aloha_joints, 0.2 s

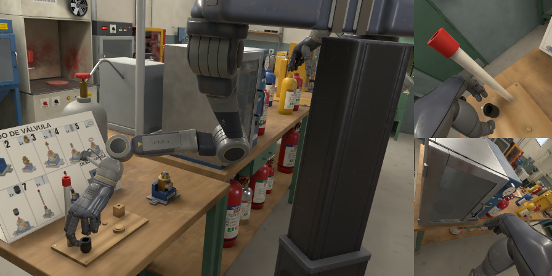R joints 62 78 -51 101 64 -98 25, 499 -320 454, 0 0 -100, 100 0 0, 96, tips 15 -12 123, 21 106 124, 4 106 125, -13 107 122, -28 104 102. L joints -39 31 116 97 -61 -62 64, 194 483 61, 0 0 -100, 65 -76 0, 46, tips 15 -16 124, 24 -77 126, 6 -77 125, -10 -40 66, -21 -39 59. Torso joints 801. Base. Camera -598 495 596, 88 -36 -32, -36 -93 8
[-0.685, 0.549, 2.032, 1.688, -1.063, -1.090, 1.111, 0.48, 0.015, -0.016, 0.124, 0.024, -0.077, 0.126, 0.006, -0.077, 0.125, -0.010, -0.040, 0.066, -0.021, -0.039, 0.059, 1.082, 1.356, -0.884, 1.771, 1.125, -1.704, 0.428, 1.00, 0.015, -0.012, 0.123, 0.021, 0.106, 0.124, 0.004, 0.106, 0.125, -0.013, 0.107, 0.122, -0.028, 0.104, 0.102, 0.801, 0.000, 0.000, 0.000]

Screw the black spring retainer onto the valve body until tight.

[-0.686, 0.535, 2.049, 1.637, -1.067, -1.055, 1.148, 0.21, 0.017, -0.040, 0.119, 0.023, -0.065, 0.124, 0.006, -0.066, 0.122, -0.010, -0.040, 0.064, -0.021, -0.039, 0.057, 1.082, 1.356, -0.885, 1.772, 1.125, -1.704, 0.428, 1.00, 0.015, -0.012, 0.123, 0.021, 0.106, 0.124, 0.004, 0.106, 0.125, -0.013, 0.107, 0.122, -0.028, 0.104, 0.102, 0.801, 0.000, 0.000, 0.000]
